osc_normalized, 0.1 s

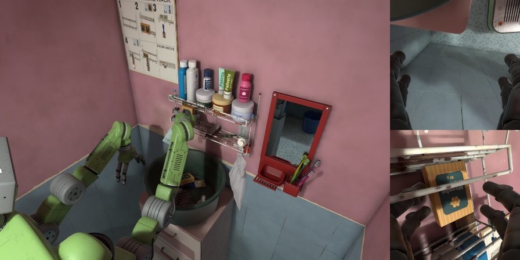R 823 -99 1456, 89 37 -28, -33 93 18, 74, tips 19 -45 147, 18 45 147, -18 45 147, -18 -45 146. L 595 108 1202, 1 -1 -100, -100 8 -1, 126, tips 18 74 147, 18 -74 147, -18 -74 147, -18 74 147. Base. Camera -57 -542 2055, 75 34 -57, 41 -91 -1

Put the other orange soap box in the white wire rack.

[0.003, 0.027, -0.002, 0.004, 0.008, 0.016, -0.19, 0.000, 0.000, 0.000, 0.000, 0.000, 0.000, 0.000, 0.000, 0.000, 0.000, 0.000, 0.000, 0.000, 0.000, 0.000, 0.000, 0.000, 0.000, -1.00, 0.000, 0.000, 0.000, 0.000, 0.000, 0.000, 0.000, 0.000, 0.000, 0.000, 0.000, 0.000, 0.000, 0.000, 0.000]
